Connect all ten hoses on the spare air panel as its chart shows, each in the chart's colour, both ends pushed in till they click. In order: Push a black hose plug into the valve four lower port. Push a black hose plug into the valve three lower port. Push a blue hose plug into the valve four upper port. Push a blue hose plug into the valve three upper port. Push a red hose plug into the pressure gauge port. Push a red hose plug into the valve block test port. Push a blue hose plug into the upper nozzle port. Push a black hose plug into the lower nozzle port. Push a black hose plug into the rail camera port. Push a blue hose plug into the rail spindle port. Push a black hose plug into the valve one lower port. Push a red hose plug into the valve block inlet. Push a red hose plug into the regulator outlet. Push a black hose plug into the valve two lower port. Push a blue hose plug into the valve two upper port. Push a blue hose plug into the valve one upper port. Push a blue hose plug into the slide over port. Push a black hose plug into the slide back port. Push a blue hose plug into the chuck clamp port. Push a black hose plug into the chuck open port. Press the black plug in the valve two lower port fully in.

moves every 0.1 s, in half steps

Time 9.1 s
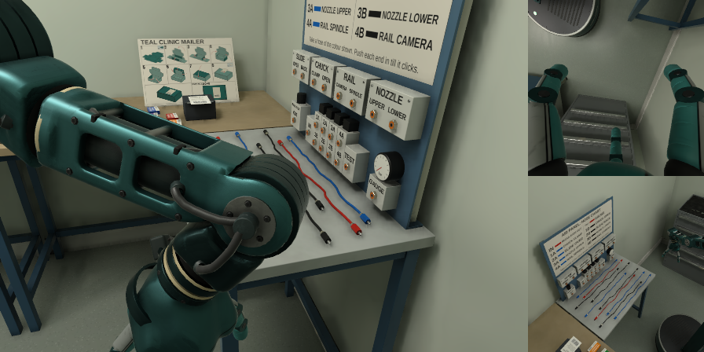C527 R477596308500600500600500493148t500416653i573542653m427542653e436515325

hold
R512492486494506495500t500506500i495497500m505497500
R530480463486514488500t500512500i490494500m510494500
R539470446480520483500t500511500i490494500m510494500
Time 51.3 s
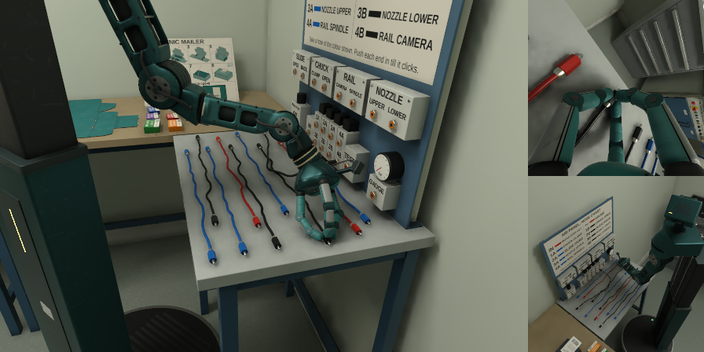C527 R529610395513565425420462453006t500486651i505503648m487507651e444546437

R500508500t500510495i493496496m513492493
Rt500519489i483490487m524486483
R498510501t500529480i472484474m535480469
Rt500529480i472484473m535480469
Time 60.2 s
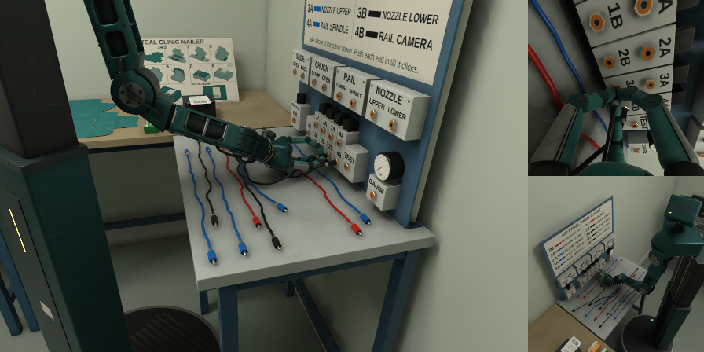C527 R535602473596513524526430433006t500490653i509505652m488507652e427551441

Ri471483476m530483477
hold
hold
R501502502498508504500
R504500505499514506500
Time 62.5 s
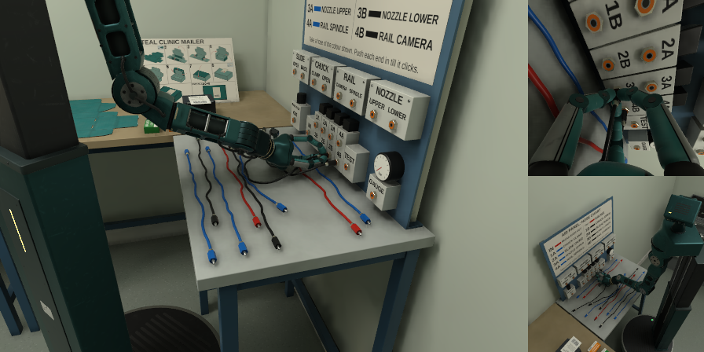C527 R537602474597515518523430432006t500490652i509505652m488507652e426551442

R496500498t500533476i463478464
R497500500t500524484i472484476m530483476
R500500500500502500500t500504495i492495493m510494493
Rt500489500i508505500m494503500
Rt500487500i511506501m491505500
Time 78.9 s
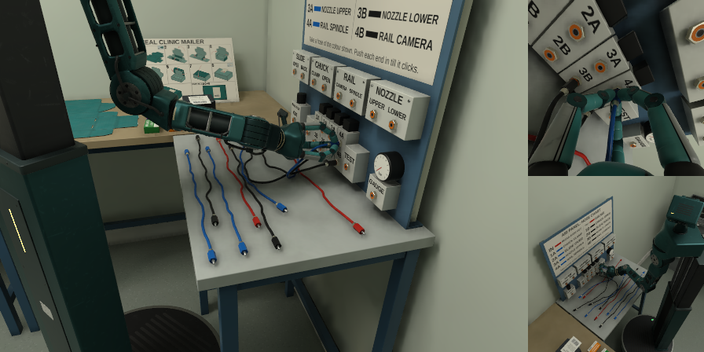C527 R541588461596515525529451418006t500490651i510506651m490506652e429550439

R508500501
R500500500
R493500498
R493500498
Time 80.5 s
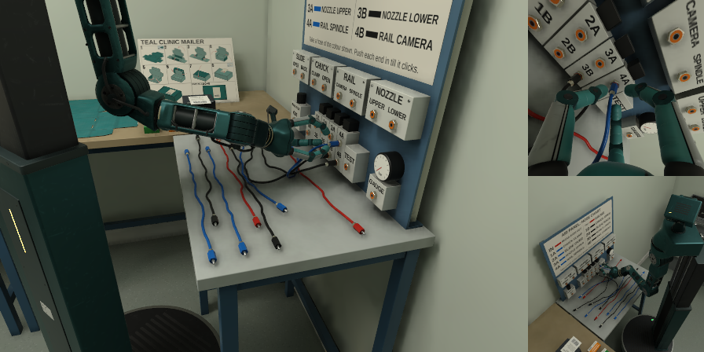C527 R532585459596516525529451418030t500477653i520512653m480512653e420551440

R441454484502514506500
R449452486504526512500t500501500i499499500m501499500
R455454484505532514500
R460454477505532514500
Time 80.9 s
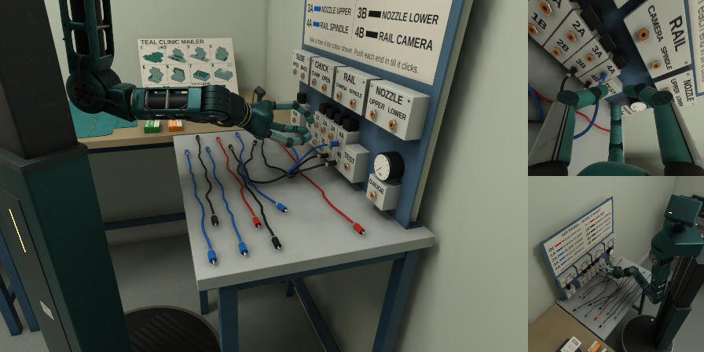C527 R521575455597524508518455413028t500478653i519511653m481511653e404550442

R463456470508534514500
R464458462508534514500
R463470450506534515500
R466488441506534515500
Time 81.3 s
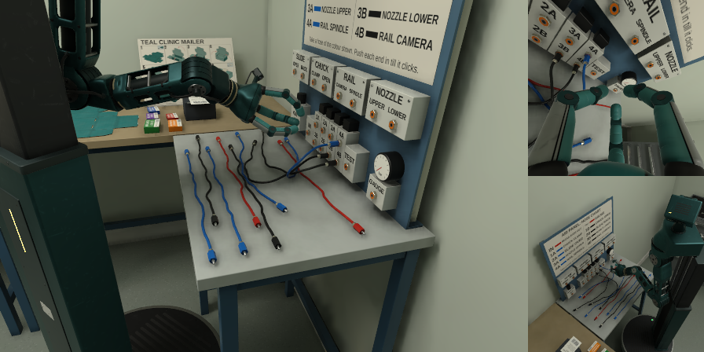C527 R513568445593534487501461408027t500478653i519511653m481511653e395549442

R476520441506536515500
R486548445505536514500
R495566454504534515500
R500572463505534516500
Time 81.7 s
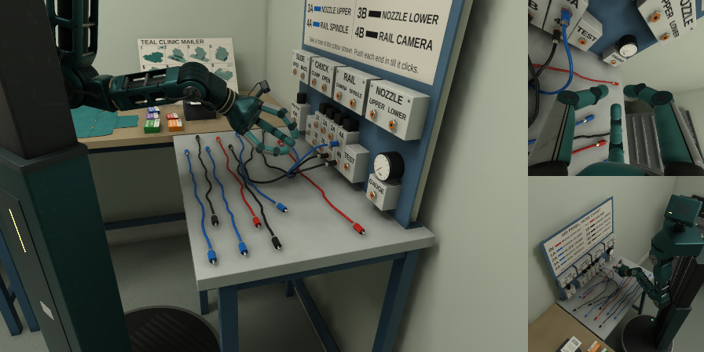C527 R510578434583545466482463409027t500478653i519511653m481511653e393548442

R503570470506534515500
R504568475506534515500
R500562477505534516500
R501554482505534516500
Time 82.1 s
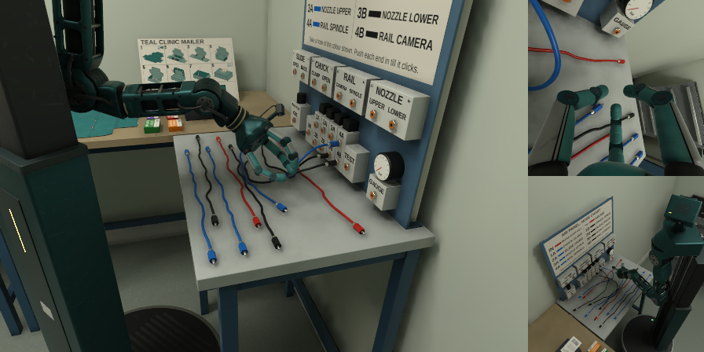C527 R510592428567555449464464414027t500478653i519511653m481511653e399550440

R499546486505534516500
R499538488506534515500
R497534490505530514500
R497530490504526512500
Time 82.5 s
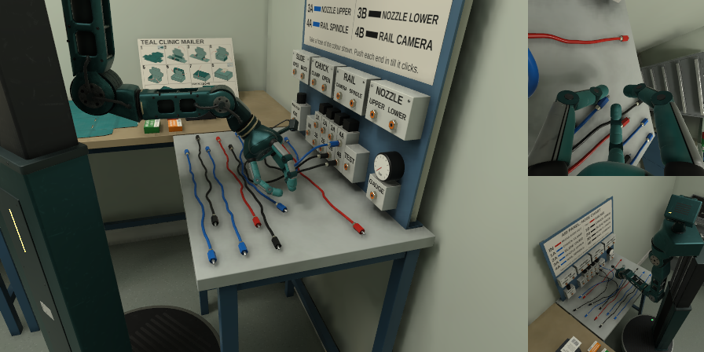C527 R510601425548563439450462422027t500478653i519511653m481511653e407551439

R498518494503516508500
R499508498
hold
hold
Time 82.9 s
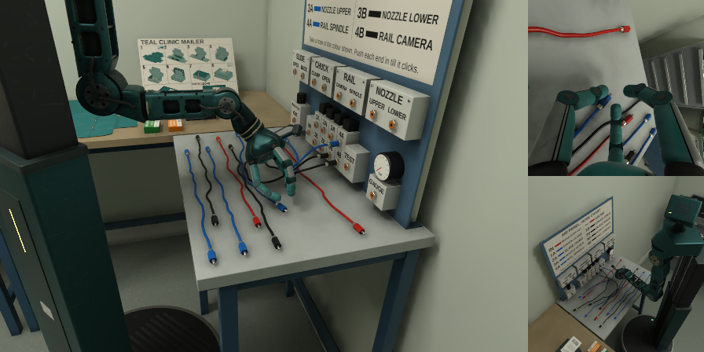C527 R509602425543564437447462424027t500478653i519511653m481511653e409551440

hold
R492512496
R482526493
R484532495
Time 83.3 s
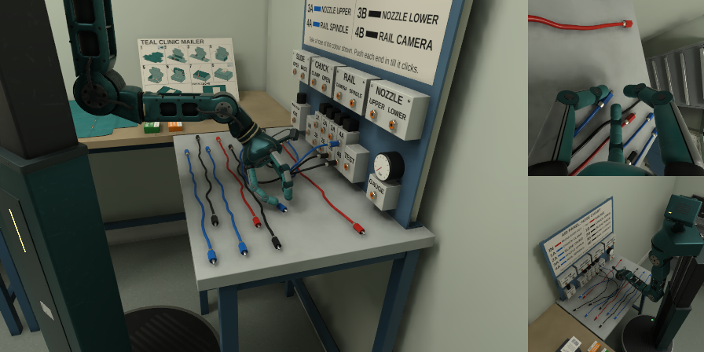C527 R507606424544564437447462424027t500478653i519511653m481511653e408551439

R493528498t500504500i497498500m503498500
R500518500t500506500i495497500m505497500
R501510502t500506500i495497500
R501506502t500504498i495497498m504497498
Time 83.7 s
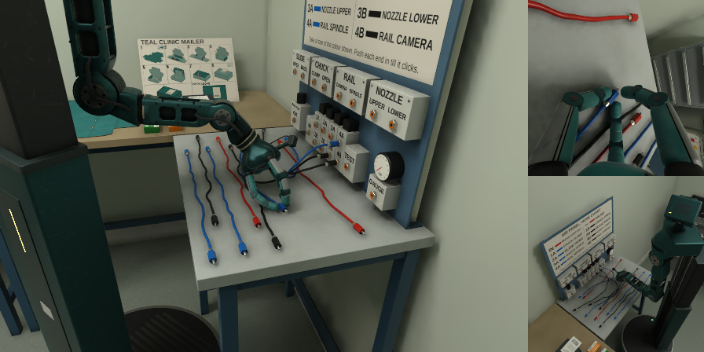C527 R507609424544564437447462424016t500484653i514508653m485509653e408551439

R500506500t500511495i487493493m513493493
Rt500501500i499500500m502499500
R500504500t500501499i499500500m502499499
R500506500t500506497i497498498m507496496
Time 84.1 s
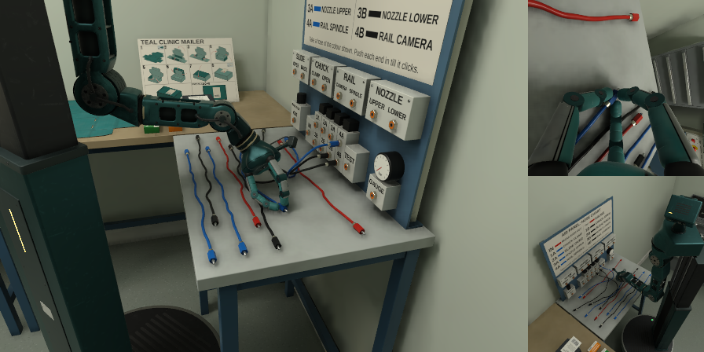C527 R507610424544564437447462424010t500486652i510506651m487507652e408551439

R500508500t500512494i488493492m514492491
R500508500t500521488i478487483m525485482
R500510500t500529480i473484474m535480469
Rt500529480m535480468
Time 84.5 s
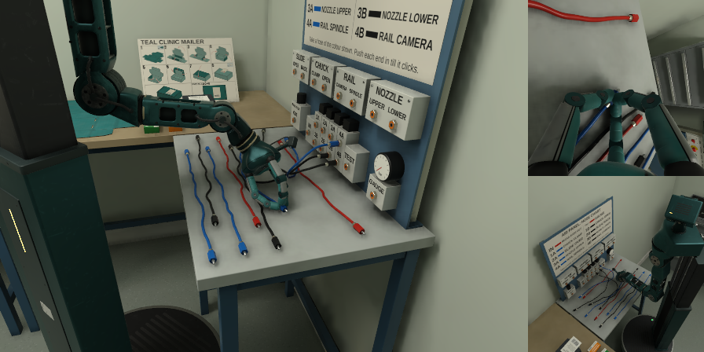C527 R507610424544564437447462424000t500489650i502501645m489506650e409551439

Rt500527481i476486477
hold
hold
R497508500
R497504500
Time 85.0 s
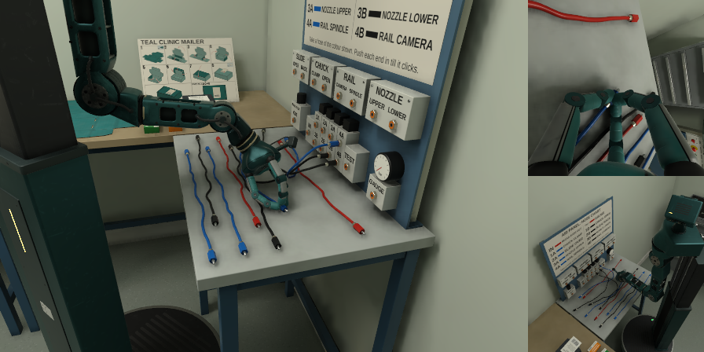C527 R507610424544564437447462424000t500489650i501501645m489506650e409551439

R497494500
R496480501501496502500
R494462502500484500500t500525483i479488480m532481471
R488452504500470500500t500519488i484491487m527484479
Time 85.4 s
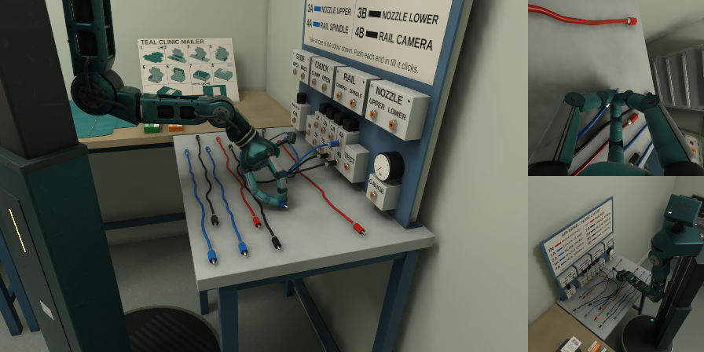C527 R506606424546565439451462422000t500489650i501500645m489506650e406551439

R479442508500464500500t500518490i486492489m525485481
R473436518500462500500t500520488i484491487m527484479
R476434528500462500500t500523485i481489483m530482474
R485436536500462500500t500526482i478487479m533481470
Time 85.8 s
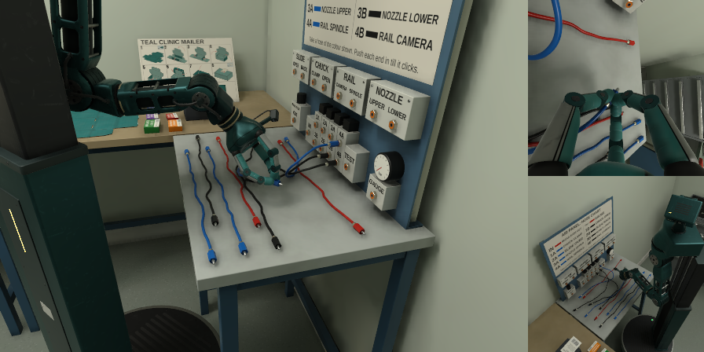C527 R502593428561565454473462411000t500489650i500500645m489506651e396549441

R501440542500462500500t500527481i477487477m534480467
R515444546498462501500
R526450551498462501500
R532456553501462502500
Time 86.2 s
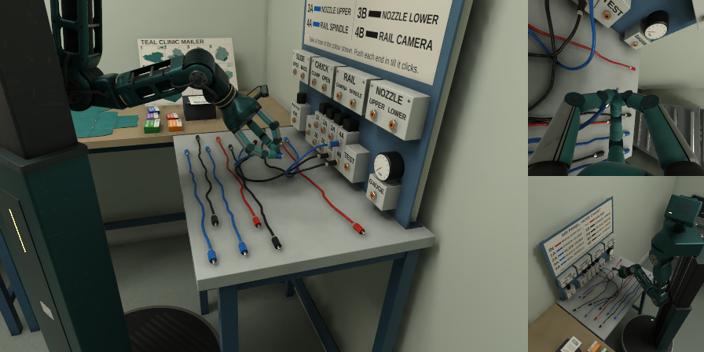C527 R504581438571565472498462408000t500489650i500500645m490506651e398549441

R536460555501462502500
R539464558500462500500t500524485i480488481m531482472
R540472560500462500500t500523485i481489482
R541480562501462502500t500518490i486492489m525485480
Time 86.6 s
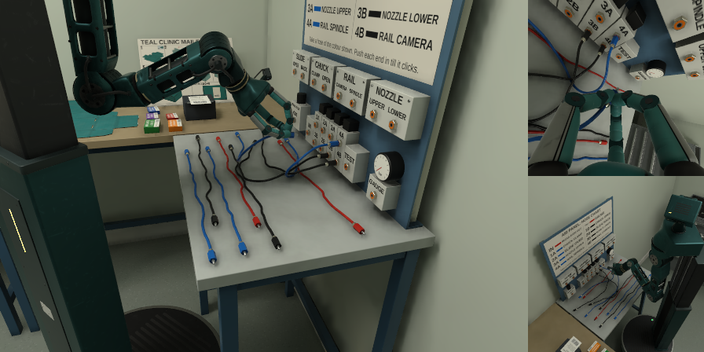C527 R512574451576565492524462411000t500489650i500500645m490506651e410551440

R542488563501462502500
R542498563501462502500i486492488
R547512562500468500500
R550526557500476500500t500520488i485491486m527484478
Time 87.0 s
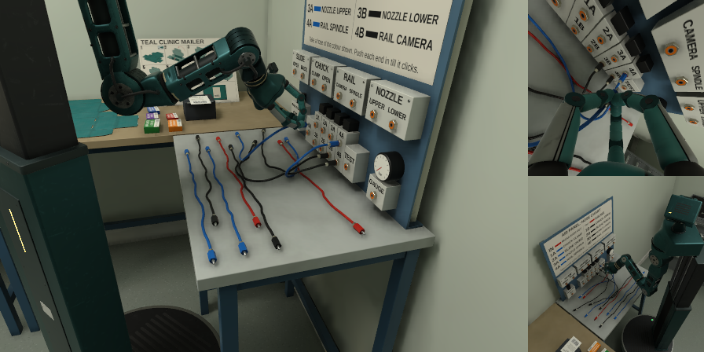C527 R521573464575565512546462420000t500489651i500500645m489506651e424551441

R547540542t500523485i481489483m530482474
R544548525t500526482i479488478m533481469
R537544512t500527481i477487477m534480467
R529532508
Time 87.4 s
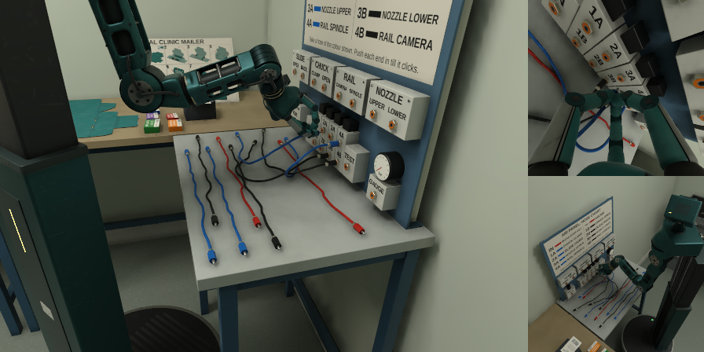C527 R531582471574565516550462422000t500489650i500500645m490506651e432550442

R518518504
R507508502t500525483i479488480m532481471
Rt500520488i485491487m527485479
Rt500519488i486492488m525486480
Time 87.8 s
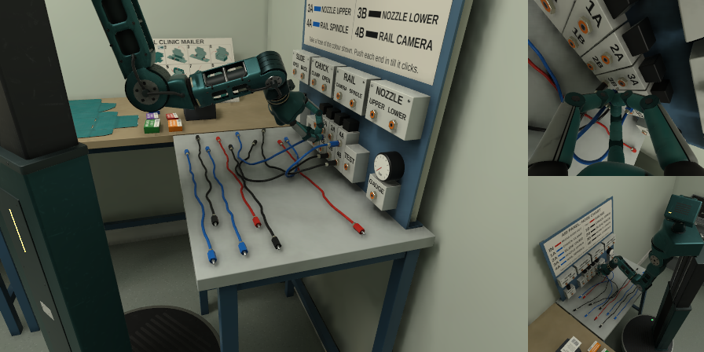C527 R533585472574565516550462422000t500489650i500500645m490506651e434549442

hold
hold
R510498503499506508500
R518496507496510515500
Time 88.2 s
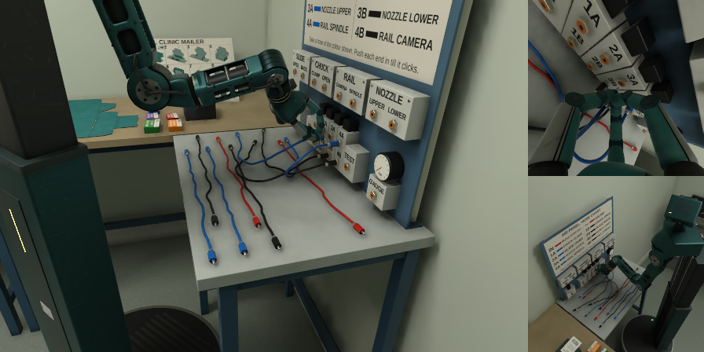C527 R534584472572568514549463421000t500489650i500500645m490506651e435549442

R519496508497508512500t500521487i485491486m527485478
R514500505t500519488i486492488m525485480
R512500503
R512500503
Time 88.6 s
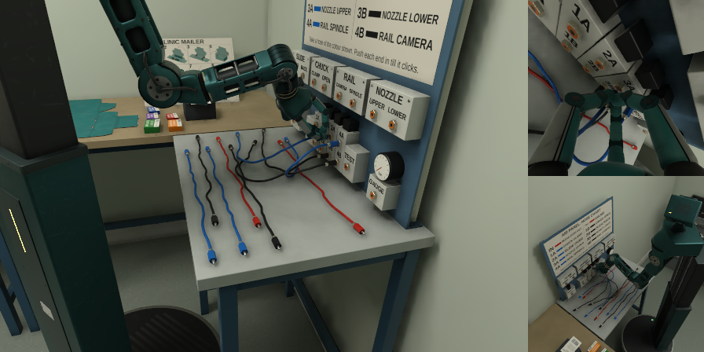C527 R536584473569571511549465420000t500489650i500500645m490506651e440548444

R516498505t500522486i483490485m528484476
R519498506t500525483i480489481m531482472
Rt500528480i477487477m534480467
R516500505
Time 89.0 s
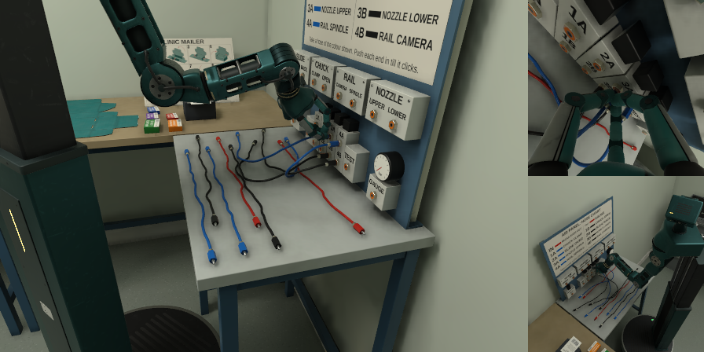C527 R537584473569572511549465420000t500489650i500500645m489506651e442547444

R514500505
Rt500527481
Ri478488478m534480468
R510500503t500519487i486492487m526485478
R507500500t500503498i504502501m508495494
Rt500491502i517510507m494504501
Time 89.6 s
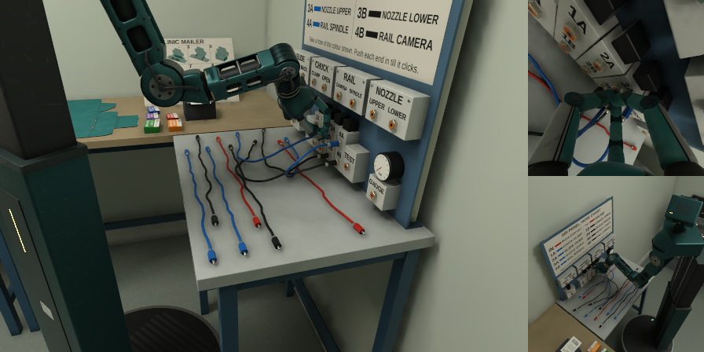C527 R537584473569572511549465420000t500489650i500500645m489506651e442547444

R506500501t500489503i518510508m491505502
Rt500489503m491505503
R494500499500500497500t500496501i507504502m495503501
R494502499504498485500i507504502m499501500
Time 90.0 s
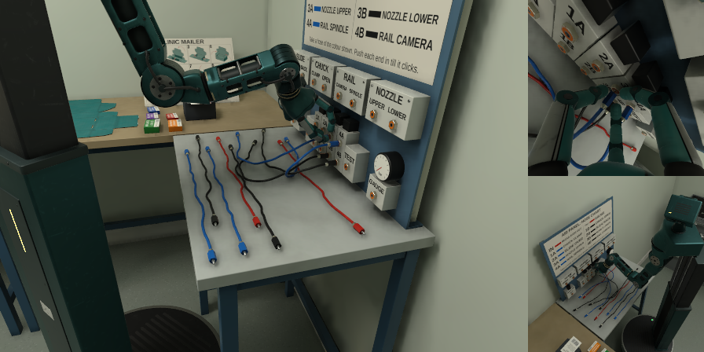C527 R538584473570571511549464420024t500477653i514508651m481511653e441547444

R494508499507494472500t500501500i506504502
R494512499508494467500t500501500i505503502
R493510498508494464500
R493512498508494464500
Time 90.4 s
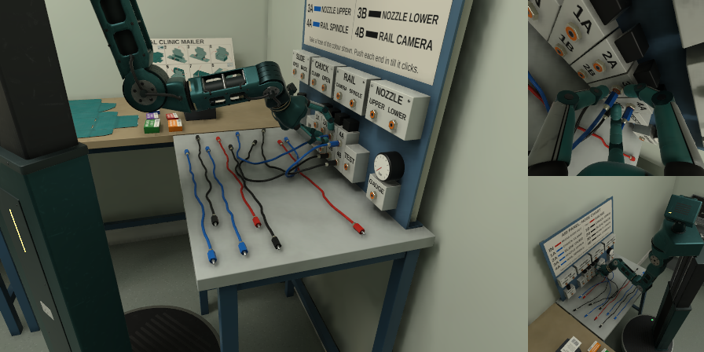C527 R537585473583553517543458420028t500478653i520512653m481511652e431550442

R493512498508494464500i499499500
R493512498508494464500i498499499
R493512498508494464500
R493512498509494466500
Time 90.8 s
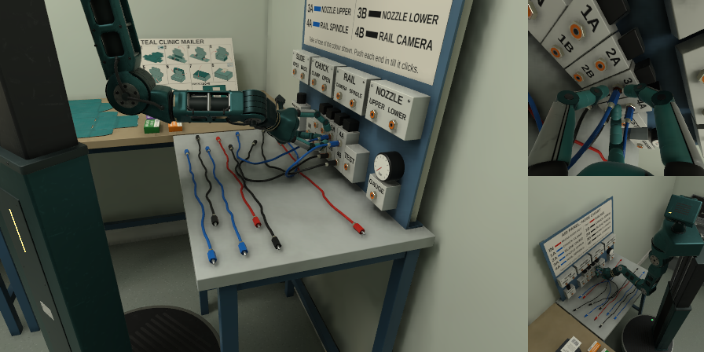C527 R536587473593529524535453419027t500479653i519511653m481511652e424551441

R494510499508494467500
R496506498504496479500
R499502498501498492500
hold
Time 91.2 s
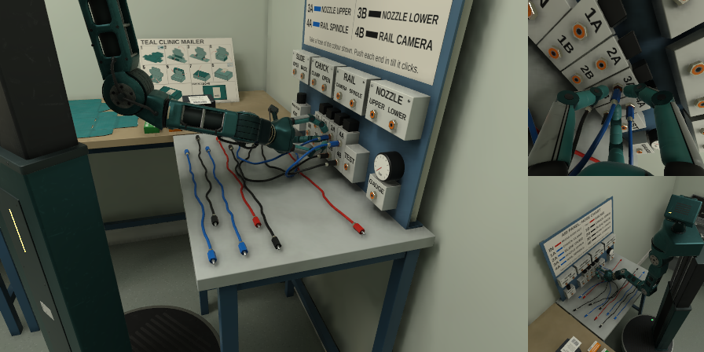C527 R535588473595514527530451418027t500479653i519511652m481511652e423551441

Rt500503500i498499500m502499500
Rt500505500i496498500m504498500
Rt500505500i496498500m504498500
Rt500505500i496497500m504498500
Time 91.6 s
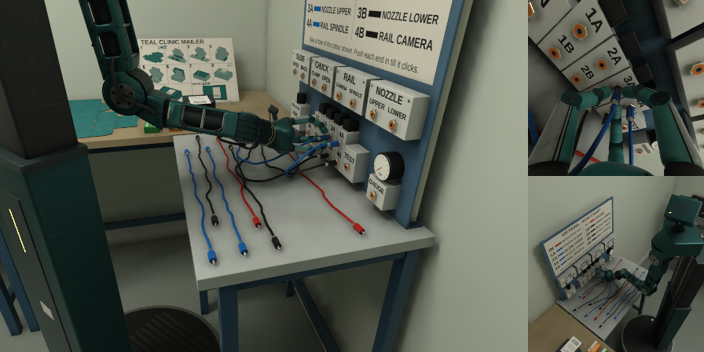C527 R535588473595514527530451418019t500483653i516509653m484509652e423551441

Rt500505500i496497500m504498500
Rt500505500i495497500m504498500
Rt500505500i495497500m504498500
Rt500500499i495497500m500500499
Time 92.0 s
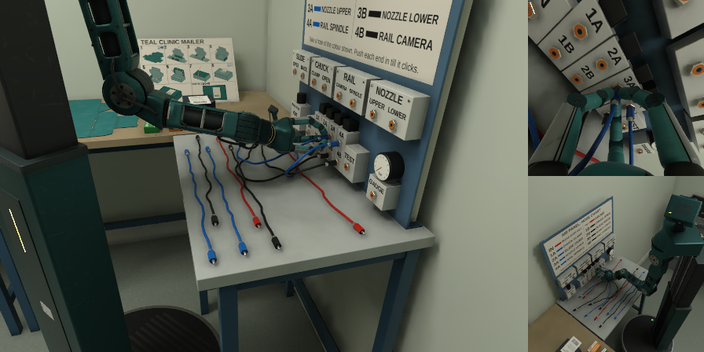C527 R535588473595514527530451418011t500488653i512507653m487508653e423551441

Rt500507496i492495495m509495495
Rt500520488i477487482m524486483
Rt500526484i471483476m530482477
Rt500524485i472484477
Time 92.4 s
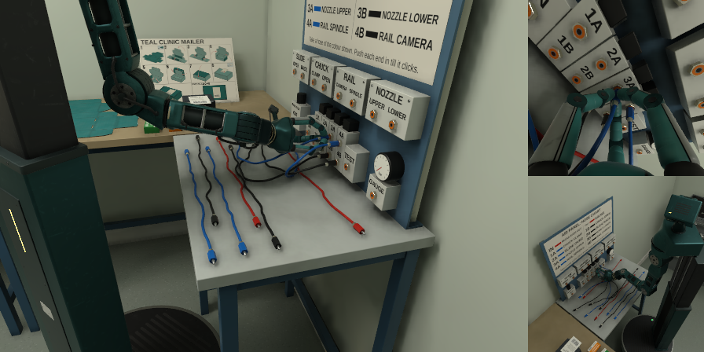C527 R536588473595514527530451418007t500489652i509505652m488507652e423551441

hold
hold
R501498504496510508500m528483478
R503494508495518514500
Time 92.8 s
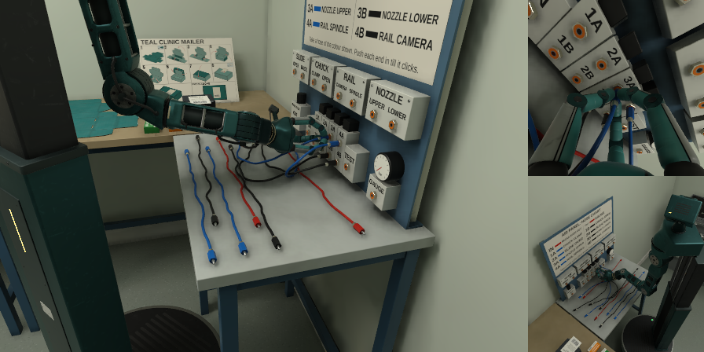C527 R536588473596516525530451418007t500489652i509505652m488507652e422551441

R509494506498514511500t500525484i471483476m530482476
R516498505499506506500t500528481i468482472m533480472
R525498506t500530478i465480467m536479467
R532498506t500532477i464479465m537478465
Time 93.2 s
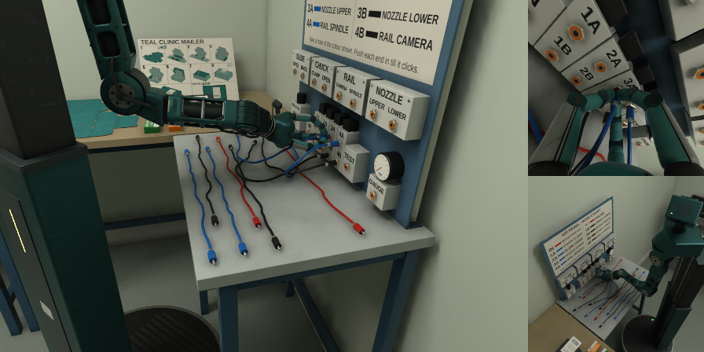C527 R536588474596521518527451417006t500490651i509505651m489507651e422551441

R535500506m537478466
R538500507
R532500506
hold
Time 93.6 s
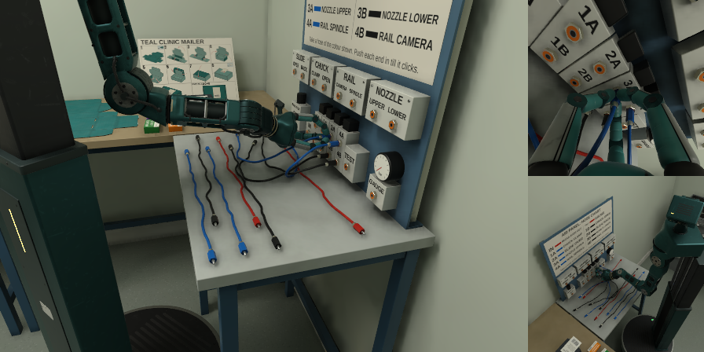C527 R537588474596522519527451417006t500490651i509505651m489507651e424551441

hold
R529498506
R520498503
R510498500
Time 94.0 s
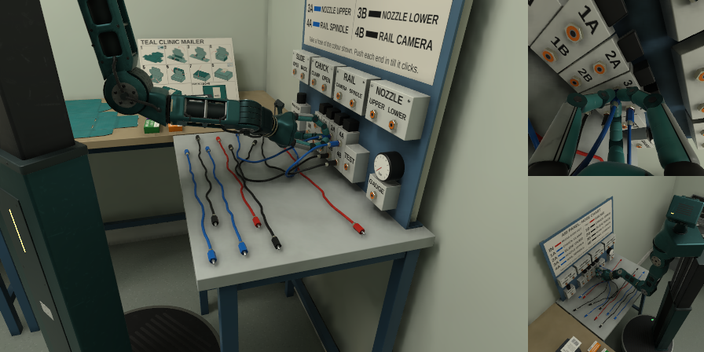C527 R537588474596522519527451417006t500490651i509505651m489507651e424551441

R502500499
R495500496
R495498496
Rt500530479i466480468m535480468
